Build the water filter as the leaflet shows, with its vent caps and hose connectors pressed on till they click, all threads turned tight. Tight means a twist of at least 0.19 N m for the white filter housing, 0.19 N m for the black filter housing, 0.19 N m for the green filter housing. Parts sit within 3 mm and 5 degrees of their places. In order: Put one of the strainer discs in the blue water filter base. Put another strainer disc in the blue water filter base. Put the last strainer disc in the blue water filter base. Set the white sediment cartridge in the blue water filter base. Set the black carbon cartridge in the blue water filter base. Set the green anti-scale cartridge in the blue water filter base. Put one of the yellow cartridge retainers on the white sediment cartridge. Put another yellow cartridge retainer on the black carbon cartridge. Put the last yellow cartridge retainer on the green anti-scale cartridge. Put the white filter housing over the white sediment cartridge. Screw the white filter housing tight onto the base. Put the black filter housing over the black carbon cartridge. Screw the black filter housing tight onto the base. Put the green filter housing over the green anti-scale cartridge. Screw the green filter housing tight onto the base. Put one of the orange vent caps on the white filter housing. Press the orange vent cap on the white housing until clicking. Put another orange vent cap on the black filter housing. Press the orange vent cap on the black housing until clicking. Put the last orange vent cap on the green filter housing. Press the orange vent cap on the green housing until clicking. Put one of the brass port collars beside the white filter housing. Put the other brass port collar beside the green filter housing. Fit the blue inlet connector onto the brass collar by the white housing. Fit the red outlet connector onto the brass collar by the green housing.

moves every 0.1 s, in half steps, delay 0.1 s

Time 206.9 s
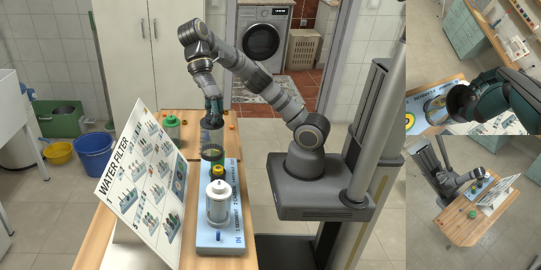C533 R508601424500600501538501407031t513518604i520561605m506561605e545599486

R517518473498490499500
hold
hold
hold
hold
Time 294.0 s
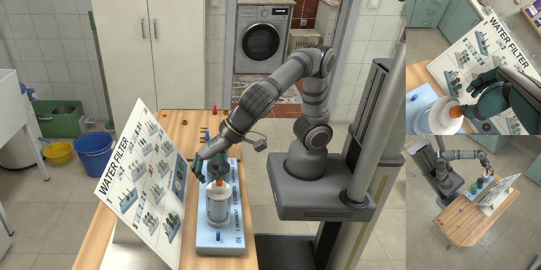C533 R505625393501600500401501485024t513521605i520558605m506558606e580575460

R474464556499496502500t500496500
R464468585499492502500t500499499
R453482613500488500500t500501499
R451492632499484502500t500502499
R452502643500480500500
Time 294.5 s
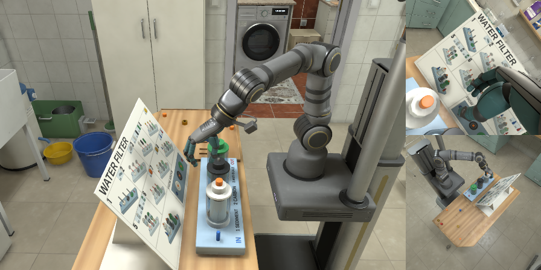C533 R500620406500600500402500481029t513518605i520560605m506560606e585574462

R458506650499478502500
R466512652500474500500
R474516653500472500500
R482520655500470500500
R491522654500468500500
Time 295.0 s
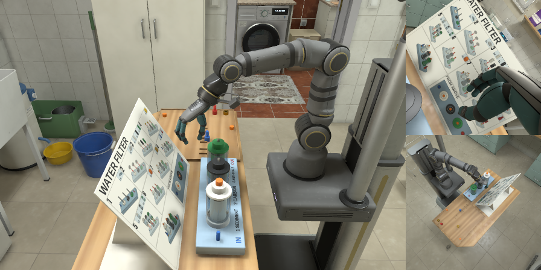C533 R493622434501600500406500466028t513519604i520560605m506560606e592574465

R500524654499466502500
R509526654501466503500
R518530653501464503500
R526532650502464501500
R536536648500464500500
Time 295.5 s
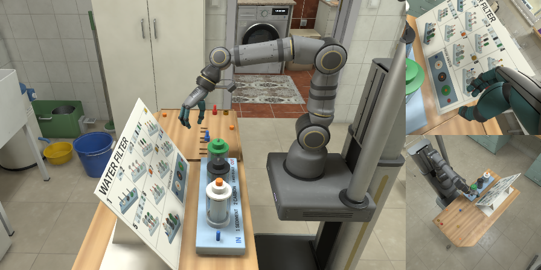C533 R494627466500600500417500445028t513519604i520560605m506560606e591574468

R542538644500464500500
R552542640500464500500
R559544635502466501500
R568548630502468501500
R575550624503470499500
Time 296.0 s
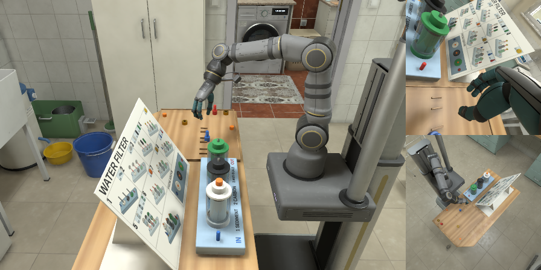C533 R503634490500600499430499429028t513519604i520560605m506560606e586574472

R582556619501472498500
R588560611501474498500
R592568601500476500500
R593574591500480500500e481512542
R582580575500484500500
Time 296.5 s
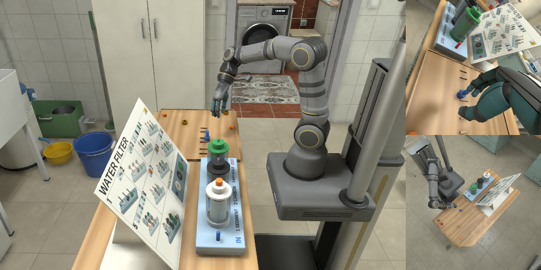C533 R519645511500600500443500418028t513519604i520560605m506560606e581576478

R568578558501488498500
R547568537501490498500
R529556522
R516538509
R505520504
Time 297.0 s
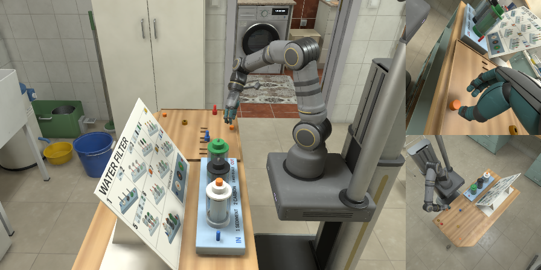C533 R530659520500600500450500414028t513519604i520560605m506560606e577578484

hold
hold
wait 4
R501500498
hold
hold
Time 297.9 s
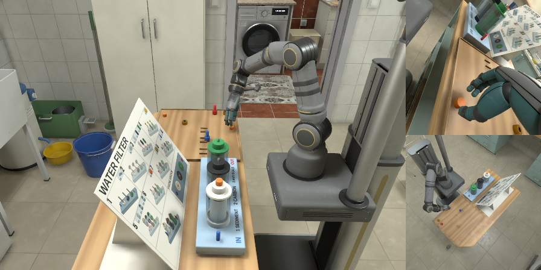C533 R531660521500600500450500413028t513519604i520560605m506560606e577578485

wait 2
R498504499
R498510499
R498518499
R500524500
R500526500
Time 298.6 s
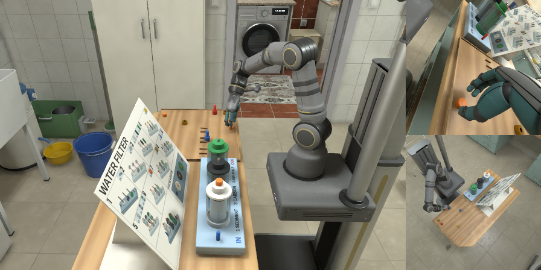C533 R531662520500600500450500413028t513519604i520560605m506560606e577578485

R499524502t500503500i500497500m500496500
R499518502500498500500i500498499m500498499
Rt500507499i500496499m500496499
R498506499t500504500i500495500m500495500
R498502499t500504500i500497500
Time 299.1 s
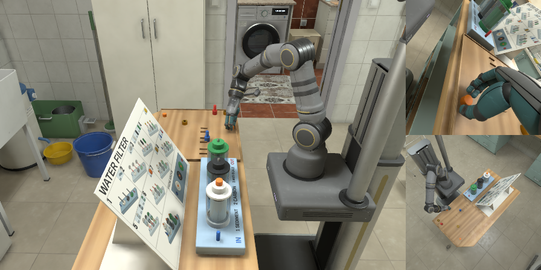C533 R531666520500600500450500413022t513522604i520557605m506557605e575579487

R498502499500502500500i500497500m500496500
Rt500503500i500496500m500495500
Rt500504500m500495500
R500498500t500499500i500496500m499500500
R500488500t500501500i500501500m500498499
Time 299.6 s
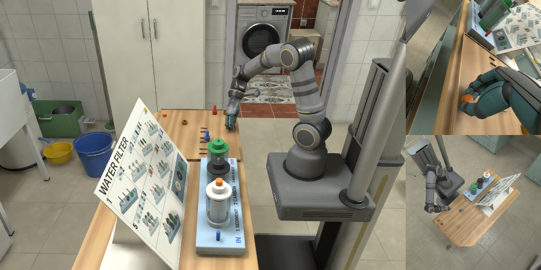C533 R531666520500600500450500413013t513526605i520552605m506551606e575579487

R498474499t500506498i500499499m500496498
R492452494t501511497i499498499m500495498
R482432485i499496499
R465414466m499495498
R448404445
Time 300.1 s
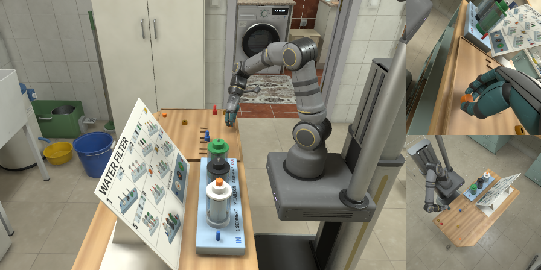C533 R530661520500600500450500414012t513527604i520552605m506551605e577578485

R432404423
R424408406t500509497i499496499
R422416392499502502500m500495498
R424424382
R430432374499504502500t500510497i500495498
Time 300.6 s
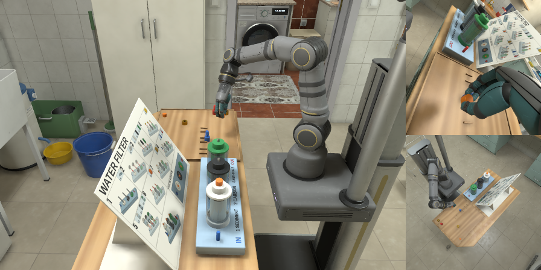C533 R518643506501600500450500414011t513527604i520551605m505550605e582575477

R437438368
R446442363
R455446358
R463452354500502500500
R474456350
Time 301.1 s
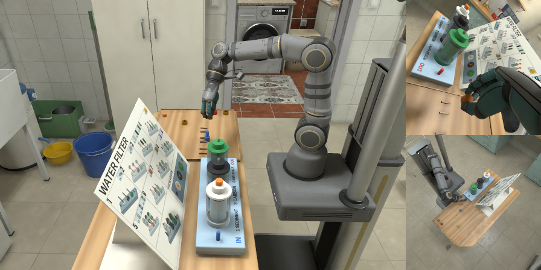C533 R506631481500600500448500415011t513527604i520551605m505550605e587574471

R484460348498504499500
R494462345
R503466345
R513470346499502502500
R524476346
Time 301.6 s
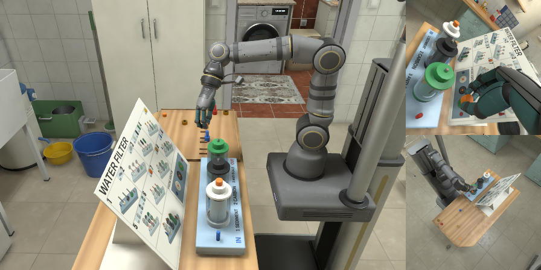C533 R503623453501600500447501415011t513527604i520551605m505550605e591574467

R533482350499502502500
R538490363
R539500381
R532510411
R523518440
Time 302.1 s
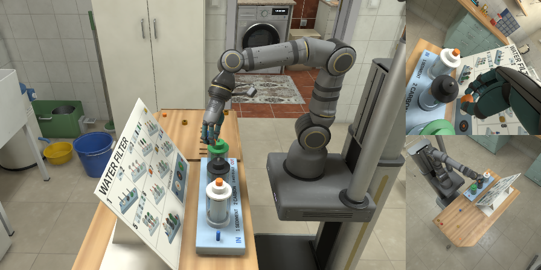C533 R508620425500600501446500416011t513527604i520551605m505550605e596574465

R512516468
hold
hold
hold
hold
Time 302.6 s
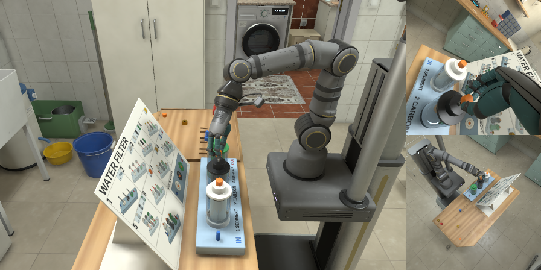C533 R511623417500600500446500416011t513527604i520551605m505550605e597574464

R499500502
hold
hold
R499500502
hold
Rt499510497m500494498
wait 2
R498502504500500496500
R498506505502502492500
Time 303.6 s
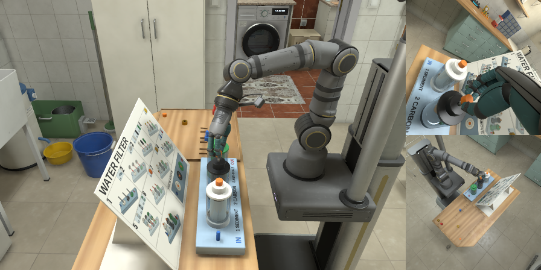C533 R511623417500600500446500416011t512527604i520551605m505551606e598574464

R498508505
R497510503
R499512502
R499514502
R499514502
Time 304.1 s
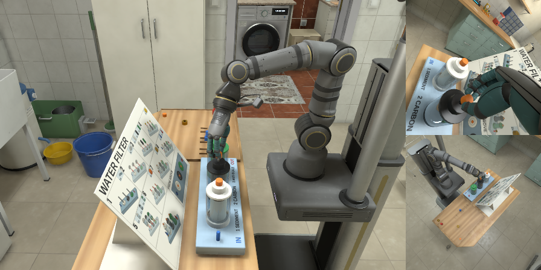C533 R511624417503600501445502417011t512527604i520551605m505551606e596574465

R499512502
R499510502
R499508502
Rt501509498i498495499
hold
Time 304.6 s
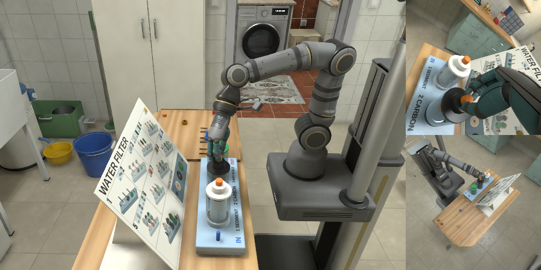C533 R511627417503600501445502417011t512527604i520551605m505551606e596574465

hold
hold
R499500502498498499500t501508498i500496499m500496498
R499500502498496499500t500503499i500499499m500498499
Rt500499500i500501500m500501500
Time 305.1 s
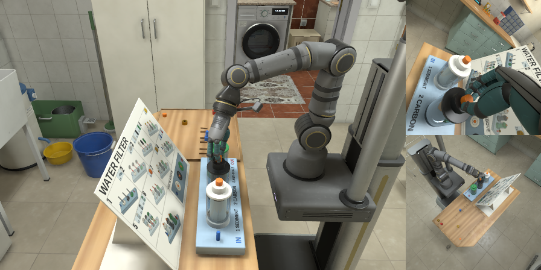C533 R511627417503600501445502416011t513527604i520551605m505550606e596574465

R497498501500496500500t500499500m500501500
R499492502t500498500i500502500m500502500
R499484502501498503500t500498500i500503500m500502500
R499478502500498504500t500495500i500505500m500507500
R497476501499500506500t500496500m500506500
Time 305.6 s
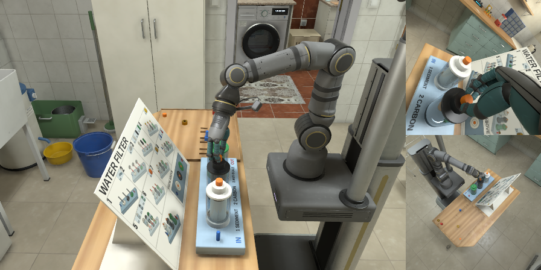C533 R511626417503600501447502415016t513524605i520553605m505553606e595574465

R493480492
R487488485498500504500m500501499
R482496476
R479502475
R482506481
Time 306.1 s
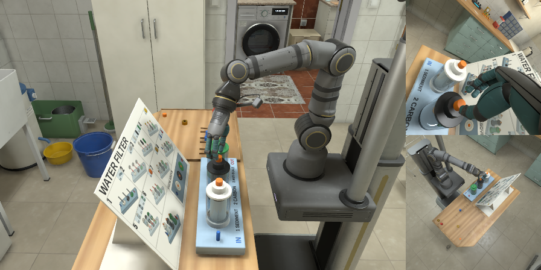C533 R510623416500600500447500415024t513521605i520557605m505558605e595574465

R490508489
R495510498
R497512501
R499514502
R499516502
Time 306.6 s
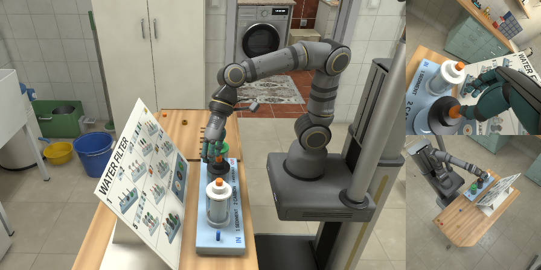C533 R508624413500600500447500415025t513521605i520557605m505558605e592574465

R499520502
R497524501
R497524501
hold
hold
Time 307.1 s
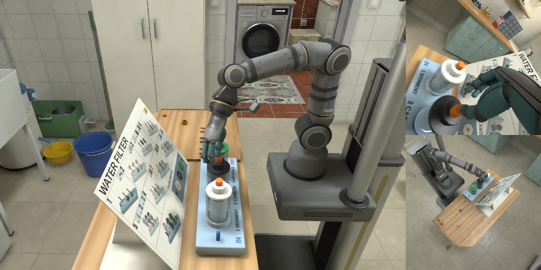C533 R508625413500600500447500415023t513522604i520557605m505558605e592574465

R498522499t500498501
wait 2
R498508499t500497501
R497494501498500499500
R492472512498504499500t500497502
R488452527498510499500t500495501i500502500m500502500
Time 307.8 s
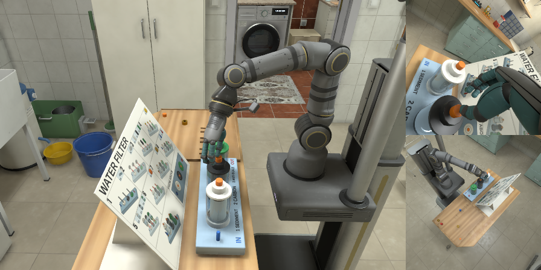C533 R508625413501600501447501415024t513521604i520557605m505558605e592574465

R476444562497518501500t500497500
R466454594499528502500t500500499
R454476620500536500500
R449492635500544500500
R449506635500550500500
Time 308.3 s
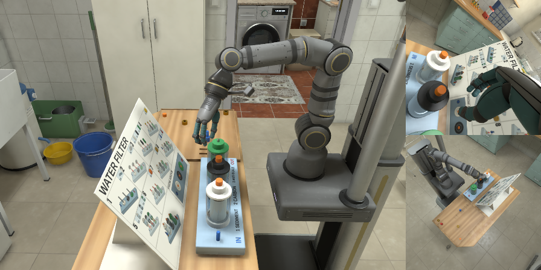C533 R503617427500600500435500424029t513519604i520559605m505560605e594574465

R452514630500552500500
R456518621500554500500
R457520612500554500500
R461522605500554500500
R462524602502554501500
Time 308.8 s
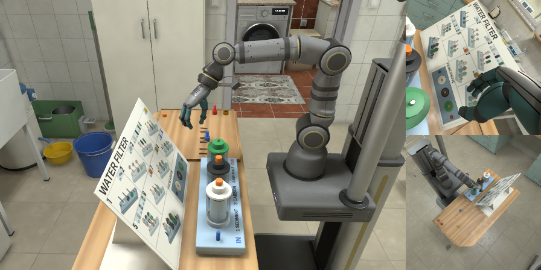C533 R494620450500600499413500450028t513519604i520559605m505560605e593574466

R465524596502554501500
R465524592502554501500
R466524588500554500500
R467524586500554500500
R467524586500554500500
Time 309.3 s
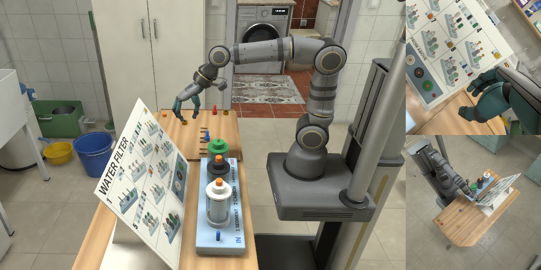C533 R488624468500600499401500483028t513519604i520559605m505560605e591574467

R468524584502554501500
R468526584502554501500
R467526582502554501500
R467528582500554500500
R469528583500556500500
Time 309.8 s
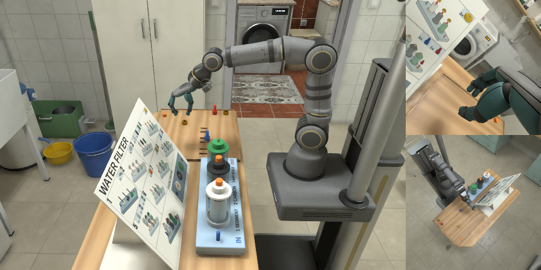C533 R482629484500600500402500519028t513519604i520559605m505560605e586574469

R468528584500556500500
R468530584500554500500
R467530586502554501500
R467532586502554501500
R466534590502554501500e438522529
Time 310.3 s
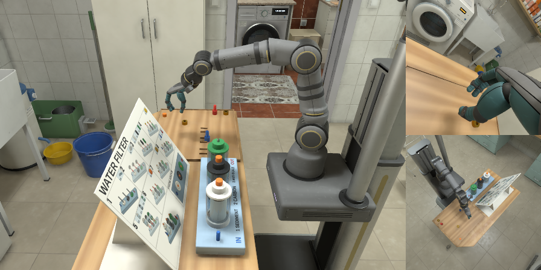C533 R476634500500600499414501552028t513519604i520559605m505560605e577576473

R465536592502554501500
R464540598500554500500
R462542602500554500500
R460546607500554500500
R457552612502554501500
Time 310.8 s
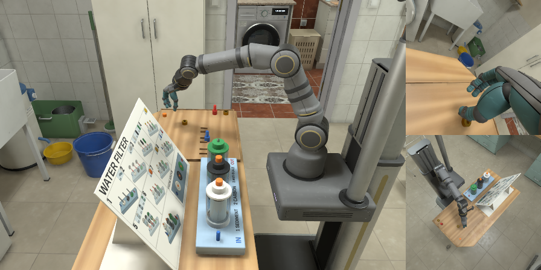C533 R470641518500600499438501578028t513519604i520559605m505560605e564581478

R454558620502552501500
R455564622502550501500
R458566615502542501500
R462566602502534501500
R473558573502524501500
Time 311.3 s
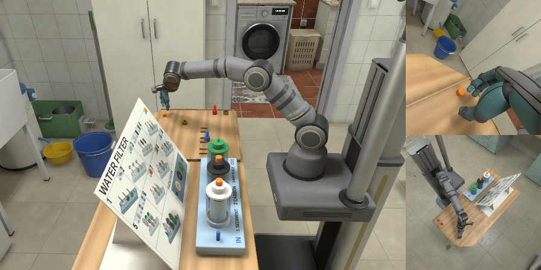C533 R461653540500600499467501594028t513519604i520559605m505560605e547596486

R481548551502516501500
R490532526
hold
hold
hold
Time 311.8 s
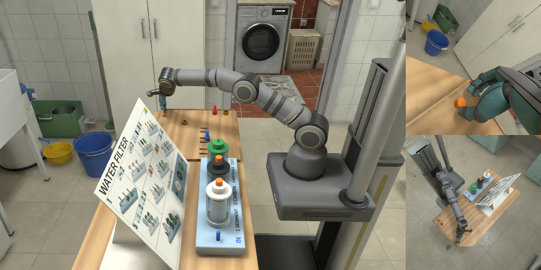C533 R458660548500600500475500597028t513519604i520559605m505560605e539610491

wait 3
R500498500
hold
hold
R500504500
R500510500
R500518500
R500522500
